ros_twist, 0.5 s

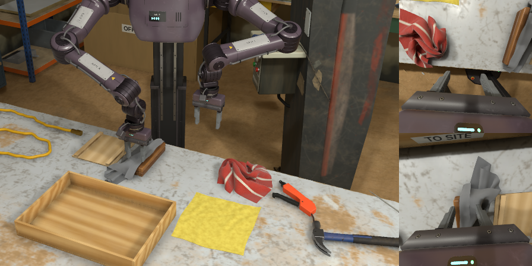R 441 -102 78, -1 0 -100, -38 -92 1, 49. L 350 161 172, 0 0 -100, -38 -92 0, 72. Base. Camera 1945 68 1114, -85 3 -53, 2 100 3

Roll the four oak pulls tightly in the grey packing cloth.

right_twist: {linear: {x: 0.066, y: -0.040, z: -0.006}, angular: {x: 0.00, y: 0.00, z: 0.00}}
right_gripper: {position: 0.040}
left_twist: {linear: {x: 0.000, y: 0.000, z: 0.000}, angular: {x: 0.00, y: 0.00, z: 0.00}}
left_gripper: {position: 0.072}
cmd_vel: {linear: {x: 0.000, y: 0.000}, angular: {z: 0.000}}
